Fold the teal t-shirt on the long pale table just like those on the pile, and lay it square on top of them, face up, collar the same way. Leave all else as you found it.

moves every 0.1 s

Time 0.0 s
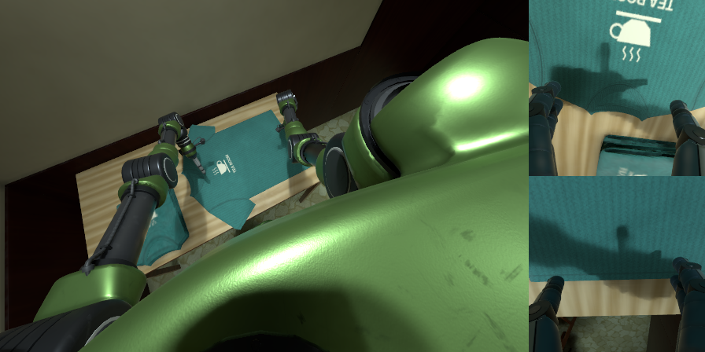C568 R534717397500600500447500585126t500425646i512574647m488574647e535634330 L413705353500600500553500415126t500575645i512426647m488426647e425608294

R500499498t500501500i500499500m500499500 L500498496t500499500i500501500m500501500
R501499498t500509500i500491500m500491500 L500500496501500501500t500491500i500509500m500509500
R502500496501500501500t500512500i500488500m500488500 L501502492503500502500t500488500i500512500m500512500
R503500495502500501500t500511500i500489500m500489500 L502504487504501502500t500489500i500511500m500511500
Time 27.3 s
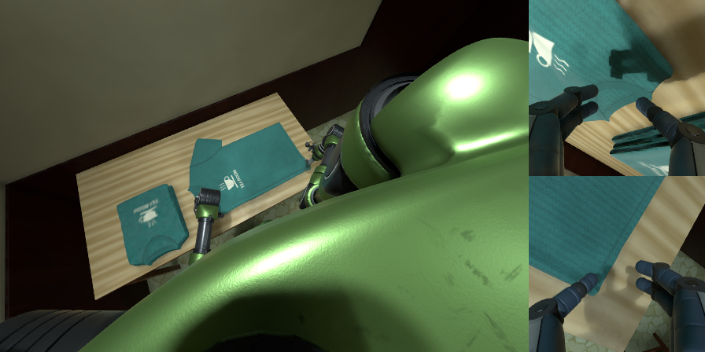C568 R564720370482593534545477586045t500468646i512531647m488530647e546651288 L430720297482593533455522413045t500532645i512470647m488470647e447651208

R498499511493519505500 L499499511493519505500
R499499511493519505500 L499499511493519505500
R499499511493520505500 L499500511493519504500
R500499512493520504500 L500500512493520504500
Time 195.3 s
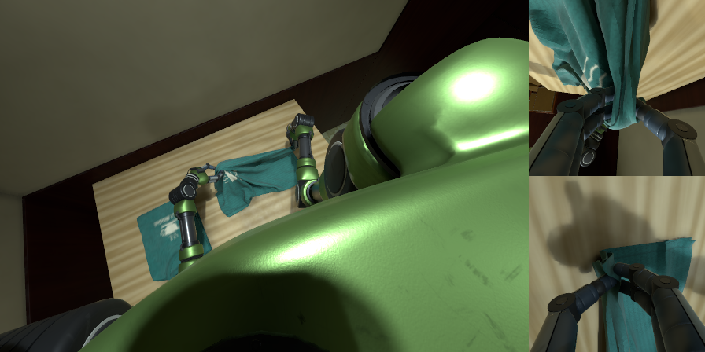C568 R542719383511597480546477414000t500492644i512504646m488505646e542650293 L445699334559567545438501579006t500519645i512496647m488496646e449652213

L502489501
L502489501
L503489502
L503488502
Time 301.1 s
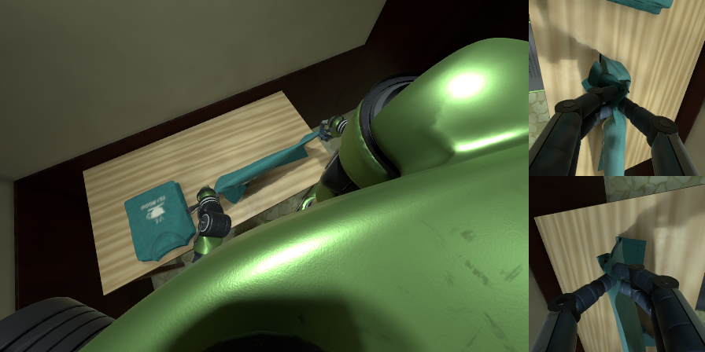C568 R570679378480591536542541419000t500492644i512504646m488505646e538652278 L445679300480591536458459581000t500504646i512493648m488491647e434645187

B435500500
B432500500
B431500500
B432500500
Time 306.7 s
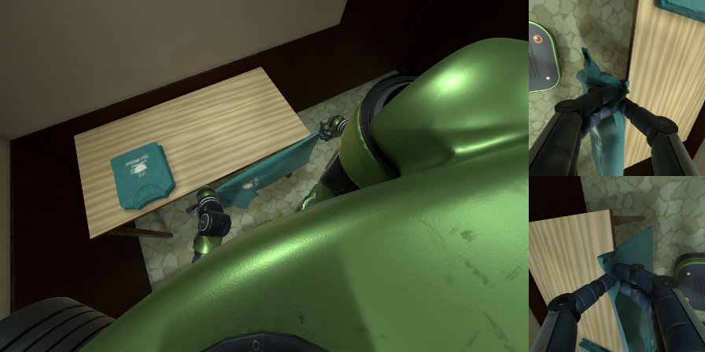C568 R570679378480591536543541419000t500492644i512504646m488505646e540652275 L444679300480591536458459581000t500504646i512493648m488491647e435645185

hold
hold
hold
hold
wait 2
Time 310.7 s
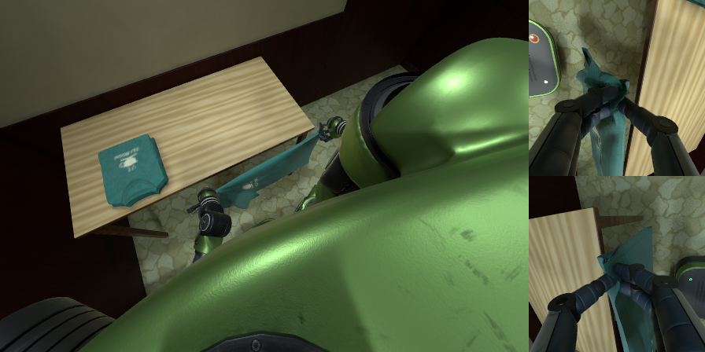C568 R570681378480591536542541419000t500492644i512504646m488505646e539651275 L445681300480591536458459581000t500504646i512493648m488491647e435644185

R500518499e501526501 L500519499e500526500
R500511499e501519501 L500512499e500519500
hold
hold
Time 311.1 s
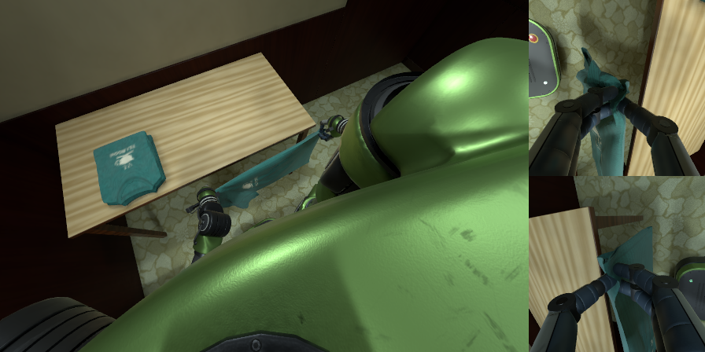C568 R570679378480591536543541419000t500492644i512504646m488505646e540652275 L445679300480591536458459581000t500504646i512493648m488491647e435645185

hold
hold
B503500500
B509500500
B518500500
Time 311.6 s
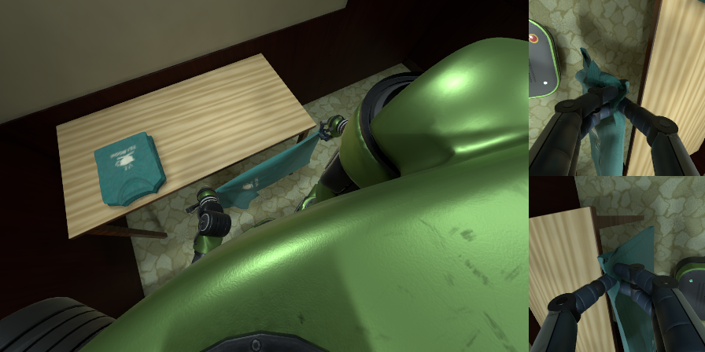C568 R570679379480591536542541419000t500492644i512504646m488505646e539652276 L444679301480591536458459581000t500504646i512493648m488491647e435645185

R499501502 L498501501 B527500500
B536500500
B543500500
B549500500
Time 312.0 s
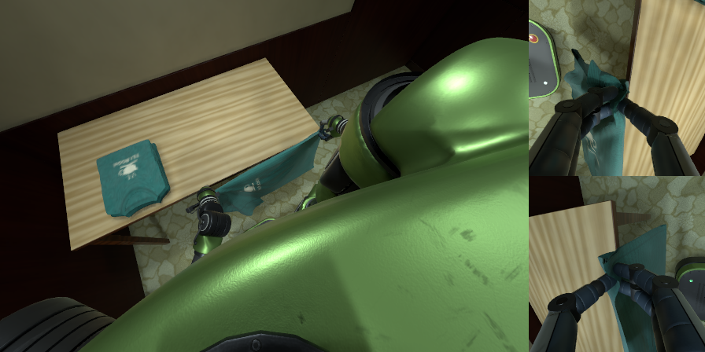C568 R570679379480591536542541419000t500492644i512504646m488505646e541652273 L444679300480591536458459581000t500504646i512493648m488491647e436645183

B554500500
B558500500
B561500500
B564500500
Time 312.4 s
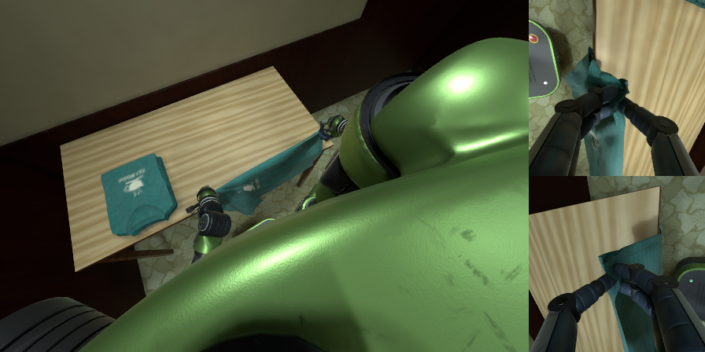C568 R570679379480591536542541419000t500492644i512504646m488505646e541652273 L444679300480591536458459581000t500504646i512493648m488491647e437645182

B565500500
B564500500
B563500500
B560500500
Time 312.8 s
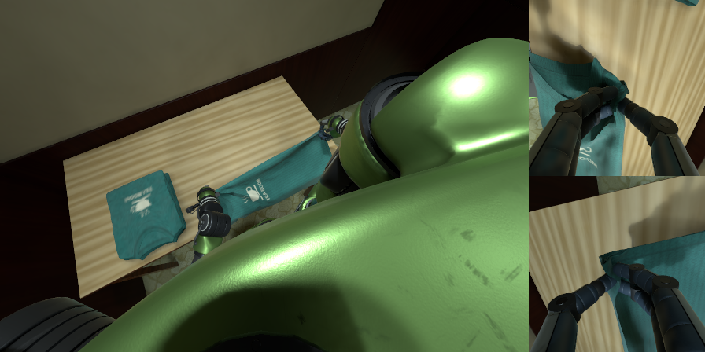C568 R570679378480591536543541419000t500492644i512504646m488505646e542652272 L445679300480591536458459581000t500504646i512493648m488491647e437645181

B556500500
B551500500
B545500500
B538500500
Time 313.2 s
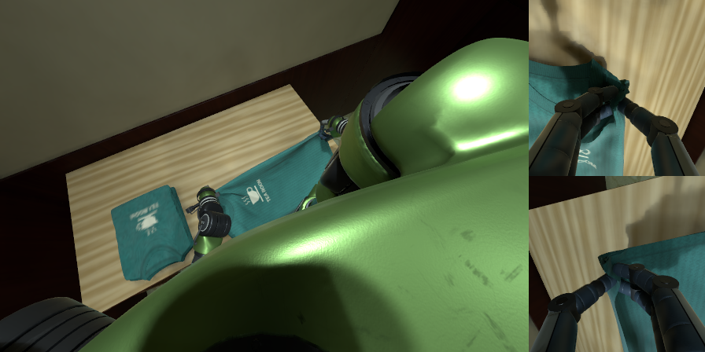C568 R570679378480591536543541419000t500492644i512504646m488505646e541652272 L445679299480591536458459581000t500504646i512493648m488491647e437645182

B530500500
B522500500
B513500500
hold
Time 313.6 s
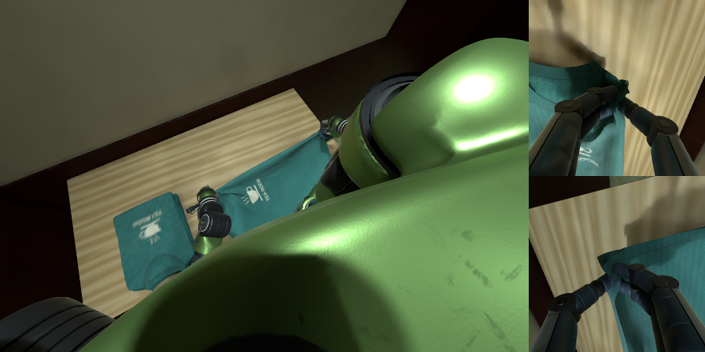C568 R571679378480591536543541419000t500492644i512504646m488505646e540652274 L445679299480591536458459581000t500504646i512493648m488491647e436645183

hold
hold
hold
hold
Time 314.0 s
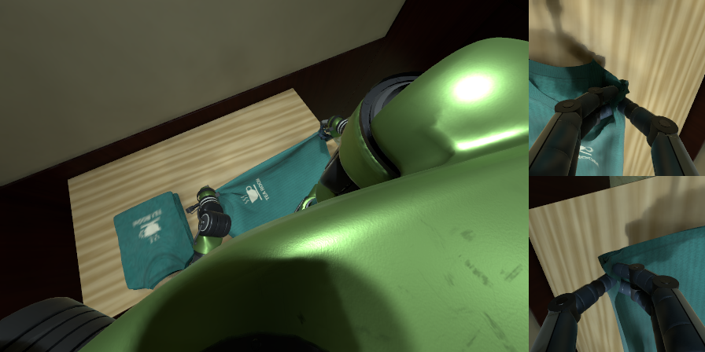C568 R570679379480591536542541419000t500492644i512504646m488505646e539652276 L444679300480591536458459581000t500504646i512493648m488491647e435645185

hold
hold
hold
hold
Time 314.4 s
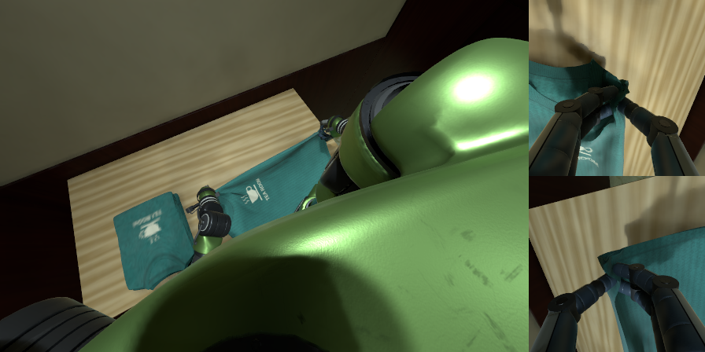C568 R570679378480591536543541419000t500492644i512504646m488505646e540652275 L445679300480591536458459581000t500504646i512493648m488491647e435645185

hold
hold
hold
hold
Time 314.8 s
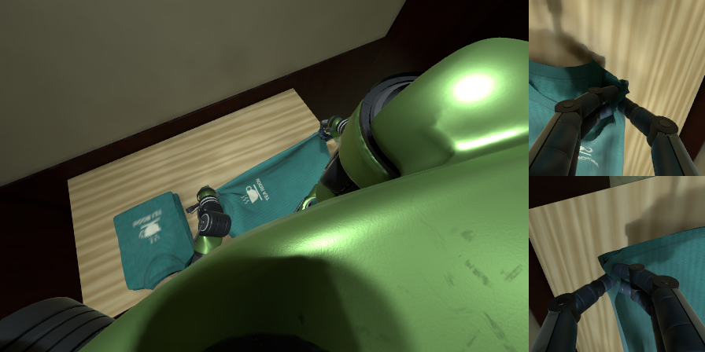C568 R570679378480591536543541419000t500492644i512504646m488505646e540652275 L445679300480591536458459581000t500504646i512493648m488491647e435645185

hold
hold
hold
hold
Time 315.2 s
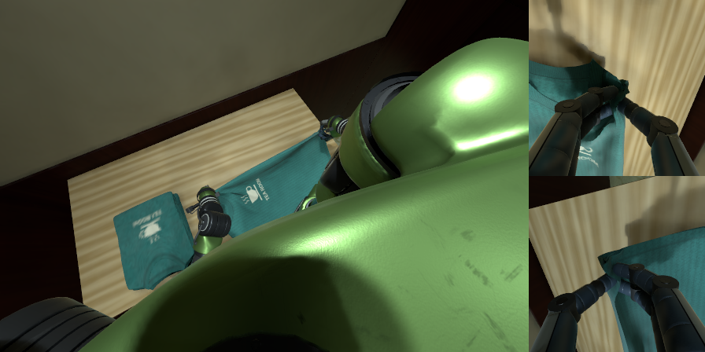C568 R570679378480591536542541419000t500492644i512504646m488505646e540652275 L445679300480591536458459581000t500504646i512493648m488491647e435645185

hold
hold
hold
hold
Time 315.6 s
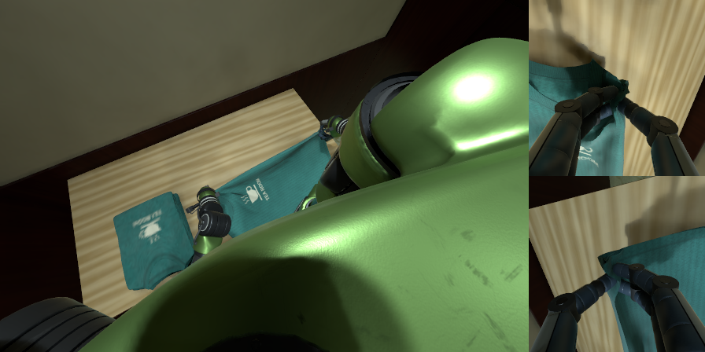C568 R570679378480591536543541419000t500492644i512504646m488505646e540652275 L445679300480591536458459581000t500504646i512493648m488491647e435645185

hold
hold
hold
hold
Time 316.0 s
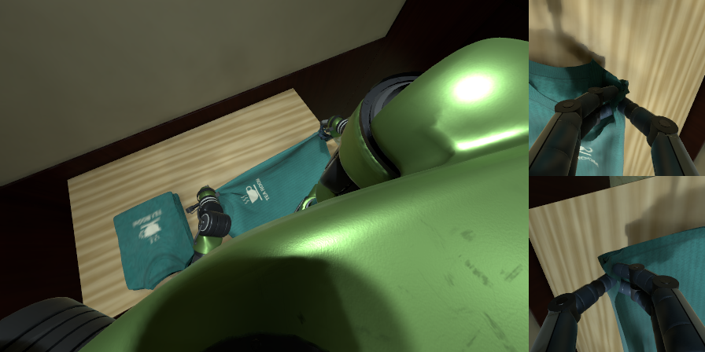C568 R570679378480591536543541419000t500492644i512504646m488505646e540652275 L445679300480591536458459581000t500504646i512493648m488491647e435645185

hold
hold
hold
hold
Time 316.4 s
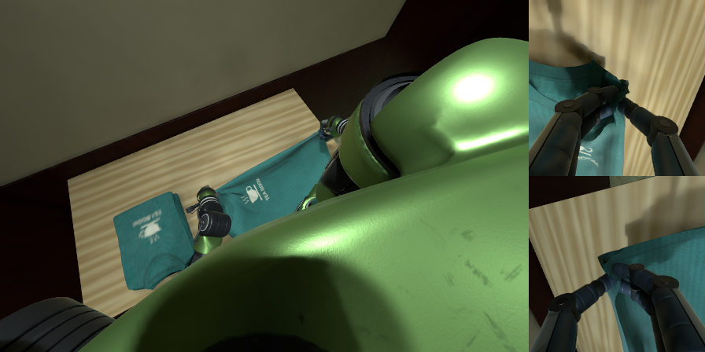C568 R570679378480591536543541419000t500492644i512504646m488505646e540652275 L445679300480591536458459581000t500504646i512493648m488491647e435645185

hold
hold
hold
hold
R495502507499500499500 L495502507499500499500
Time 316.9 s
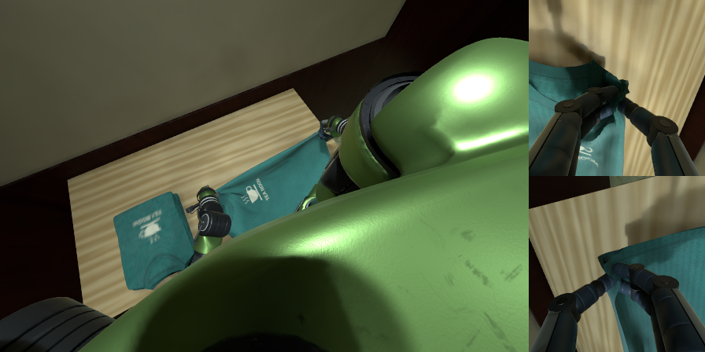C568 R570679378480591536543541419000t500492644i512504646m488505646e540652275 L445679300480591536458459581000t500504646i512493648m488491647e435645185

R491505514498500499500 L490505515498500499500
R487508520497500498500 L486508521497500498500
R487508522497500498500 L486509523497500498500
R486509522496500498500 L486509523496500498500
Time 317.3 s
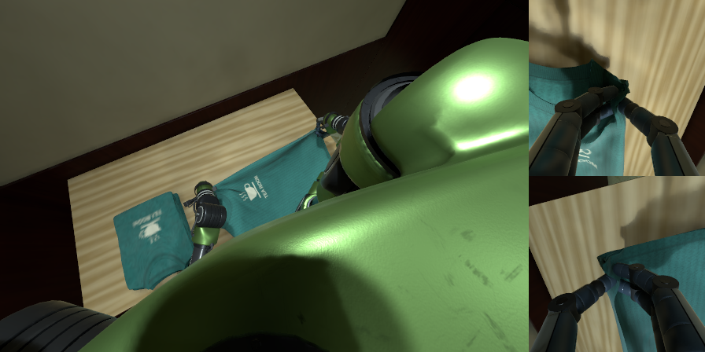C568 R566682384482593533543537418000t500492644i512504646m488505646e542652278 L441682306482593533457463582000t500504646i512493648m488491647e441647190

R486508522496501497500 L486508522495500497500
R486509521495501497500 L485508522495500497500
R486509521495500497500 L485509522495500497500
R487509521494500497500 L486510522494500497500
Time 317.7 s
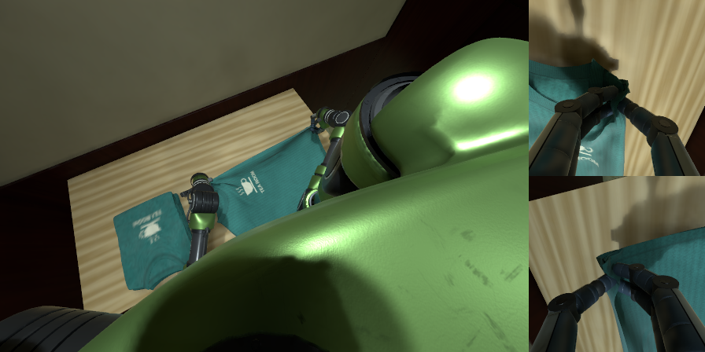C568 R562685392485595527544531416000t500492644i512504646m488505646e544652284 L436685314485595527456469584000t500504646i512493648m488491647e445650199

R487509521494500496500 L486510521494500496500
R486510521493500496500 L486510521493500496500
R486510522492500495500 L486511521492500495500
R486511522490500495500 L486511522490500495500
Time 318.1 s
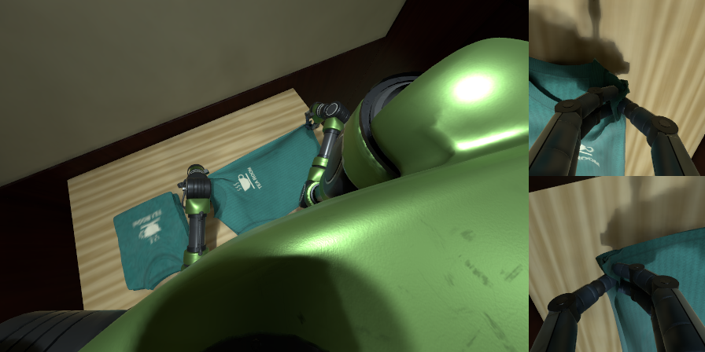C568 R557689399490598518545521413000t500492644i512504646m488505646e545651292 L431689322490598519455479587000t500504646i512493648m488491647e447652211

R486511522489500494500 L486512522488500494500
R486512522488500493500 L485512522488500493500
R486512522487500493500 L485513522487500493500
R486512521487500493500 L486512521488500493500
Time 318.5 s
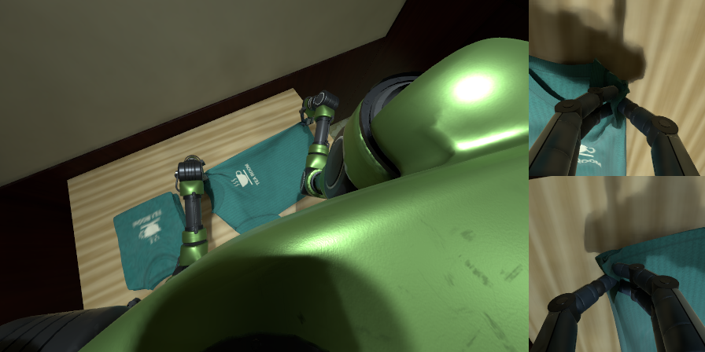C568 R552694407498600504546505412000t500492644i512504646m488505646e546647304 L426694329498600504454496589000t500504646i512493648m488491647e446652226

R486511521488500493500 L486512521488500494500
R487510519490500494500 L487511519489500494500
R488509518491500495500 L488510518491500495500
R489509517492500496500 L489509516492500496500
